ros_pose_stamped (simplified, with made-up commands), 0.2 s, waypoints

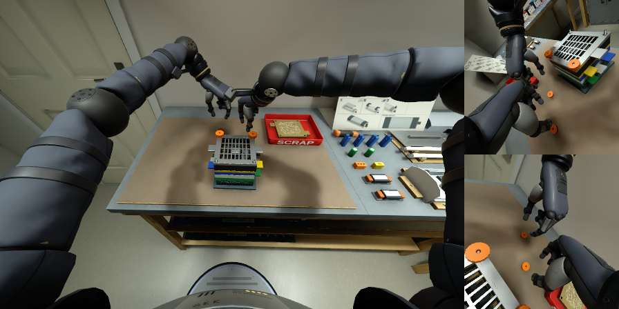R 587 -48 123, 0 0 -100, 94 34 0, 22, tips 15 21 124, 15 73 125, 6 43 74, -10 40 66, -22 39 60. L 634 46 132, 0 0 -100, 31 95 0, 21, tips 15 -21 124, 15 -72 125, 6 -43 74, -10 -40 66, -21 -39 59. Base. Head 0 48. Camera 129 0 466, 67 0 -74, 0 -100 0
right_pose: {position: {x: 0.5867, y: -0.0484, z: 0.1230}, orientation: {x: 0.574, y: 0.819, z: 0.000, w: 0.002}}
right_gripper: {position: 0.0219}
right_thumb: {thumb_x: 0.0149, thumb_y: 0.0211, thumb_z: 0.1242}
right_index: {index_x: 0.0150, index_y: 0.0727, index_z: 0.1253}
right_middle: {middle_x: 0.0064, middle_y: 0.0434, middle_z: 0.0737}
right_ring: {ring_x: -0.0097, ring_y: 0.0401, ring_z: 0.0660}
right_little: {little_x: -0.0215, little_y: 0.0393, little_z: 0.0596}
left_pose: {position: {x: 0.6337, y: 0.0459, z: 0.1318}, orientation: {x: -0.155, y: -0.988, z: -0.002, w: 0.001}}
left_gripper: {position: 0.0214}
left_thumb: {thumb_x: 0.0153, thumb_y: -0.0212, thumb_z: 0.1243}
left_index: {index_x: 0.0153, index_y: -0.0721, index_z: 0.1251}
left_middle: {middle_x: 0.0063, middle_y: -0.0431, middle_z: 0.0743}
left_ring: {ring_x: -0.0099, ring_y: -0.0400, ring_z: 0.0659}
left_little: {little_x: -0.0211, little_y: -0.0394, little_z: 0.0594}
base: {forward: 0.0000, left: 0.0000, turn_left: 0.000}
head: {pan: -0.002, tilt: 0.837}

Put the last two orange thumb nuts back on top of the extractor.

right_pose: {position: {x: 0.5909, y: -0.0472, z: 0.1068}, orientation: {x: 0.507, y: 0.862, z: 0.003, w: 0.000}}
right_gripper: {position: 0.0223}
right_thumb: {thumb_x: 0.0150, thumb_y: 0.0210, thumb_z: 0.1242}
right_index: {index_x: 0.0151, index_y: 0.0729, index_z: 0.1251}
right_middle: {middle_x: 0.0063, middle_y: 0.0437, middle_z: 0.0736}
right_ring: {ring_x: -0.0097, ring_y: 0.0400, ring_z: 0.0661}
right_little: {little_x: -0.0213, little_y: 0.0394, little_z: 0.0596}
left_pose: {position: {x: 0.6469, y: 0.0469, z: 0.1176}, orientation: {x: -0.095, y: -0.995, z: -0.002, w: 0.001}}
left_gripper: {position: 0.0212}
left_thumb: {thumb_x: 0.0158, thumb_y: -0.0209, thumb_z: 0.1243}
left_index: {index_x: 0.0153, index_y: -0.0716, index_z: 0.1250}
left_middle: {middle_x: 0.0063, middle_y: -0.0432, middle_z: 0.0745}
left_ring: {ring_x: -0.0100, ring_y: -0.0400, ring_z: 0.0654}
left_little: {little_x: -0.0213, little_y: -0.0394, little_z: 0.0590}
